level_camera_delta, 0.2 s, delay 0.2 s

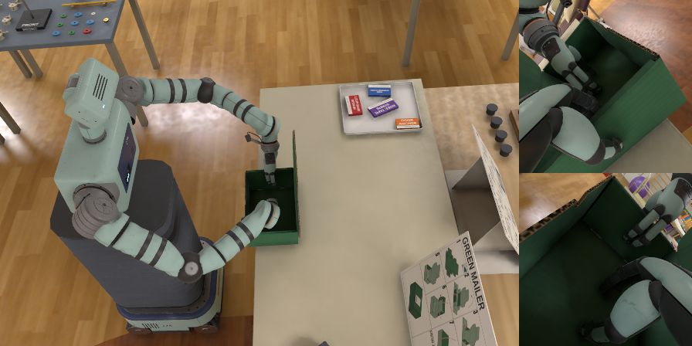R -118 1504 910, 1 100 1, 17 -1 99, 43, tips 12 12 105, 17 67 106, 3 68 105. L -119 1476 1056, 0 100 3, -5 -2 100, 18, tips 12 -26 103, 17 -56 105, 3 -57 105. Base. Camera 1519, -9 80 59, 99 11 0

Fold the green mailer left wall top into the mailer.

R500512498499500501505t498497500i500501500m501502501 L501510502498500501485t502489497i500507498m501504499 B500500500
